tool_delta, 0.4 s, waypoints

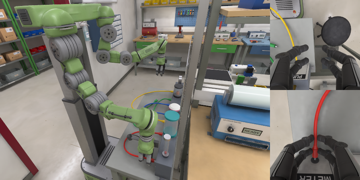R 26 635 410, 0 100 0, 29 0 96, 3, tips 19 -7 147, 18 12 147, -18 12 145, -18 -12 145. L 198 531 1138, 0 100 0, 41 0 91, 31, tips 19 24 147, 18 -23 147, -18 -23 147, -18 24 147. Base. Camera 681, -2 52 85, 100 5 0

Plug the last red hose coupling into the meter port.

R492499500500500500497t499539469i500447454m500451460r500549459 L501500500500500500499t500500500i500499500m500500500r500500500 B500500500
